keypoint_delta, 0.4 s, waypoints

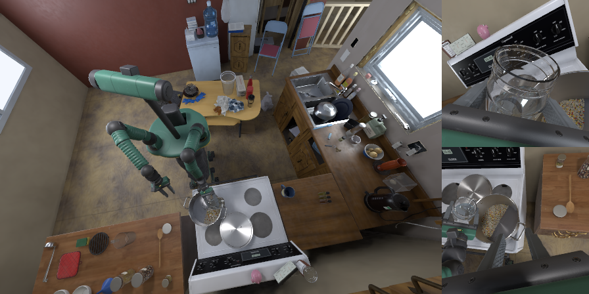R -431 1063 106, 24 88 -41, -89 2 -46, 40. L -142 1259 30, 42 33 -85, -76 64 -13, 91. Base. Camera 1528, -6 92 39, 100 7 0

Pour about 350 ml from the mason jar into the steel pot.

R499500501502499500502499500 L488525493552490510489461499 B500500500
